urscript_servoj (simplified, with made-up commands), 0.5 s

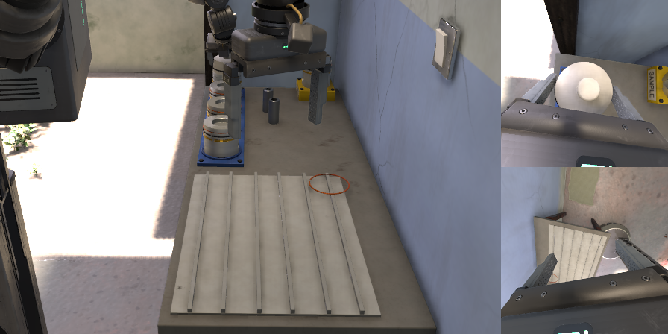R joints 149 52 -136 120 -78 30 -138, 416 -404 409, 0 0 -100, -97 -26 0, 110. L joints 67 65 -82 62 -59 -35 -25, 517 749 126, 17 55 -82, 96 -28 1, 100. Torso joints 830. Base. Camera 257 -1056 700, 17 86 -47, 98 -18 2
right: servoj([2.6004, 0.9067, -2.3778, 2.1016, -1.3556, 0.5261, -2.4025])
right: rq_move(0)
left: servoj([1.1626, 1.1339, -1.4395, 1.0741, -1.0228, -0.6035, -0.4386])
left: rq_move(24)
set_torso([0.830])
set_base([0.000, 0.000, 0.0000])

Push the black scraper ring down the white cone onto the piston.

right: servoj([2.6026, 0.9069, -2.3775, 2.1021, -1.3570, 0.5280, -2.4027])
left: servoj([1.0957, 1.0895, -1.4585, 1.0042, -0.9283, -0.5740, -0.4642])
left: rq_move(25)
set_torso([0.829])
set_base([0.000, 0.000, 0.0004])
